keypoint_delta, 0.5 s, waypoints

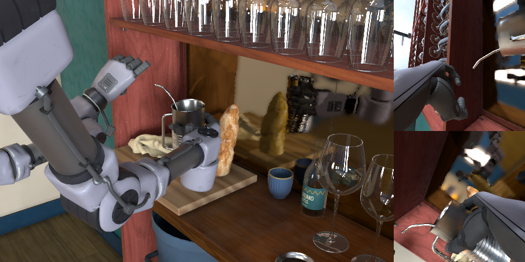R -19 392 1043, -57 -4 82, 82 -6 56, 82, tips 15 0 125, 25 97 127, 5 96 126, -15 96 122, -38 93 108. L -149 269 1112, 38 -12 91, -59 73 34, 16, tips 15 -25 108, 23 -68 109, 5 -43 74, -11 -40 66, -27 -37 60. Base. Camera 1486, 0 37 93, 100 0 0

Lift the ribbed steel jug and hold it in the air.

R473473572520506519500505495t503533498i499485502m500490500r501495500l499499500 L528519504498490501506487494t500500500i500500500m500500501r500500499l500500499 B500500500
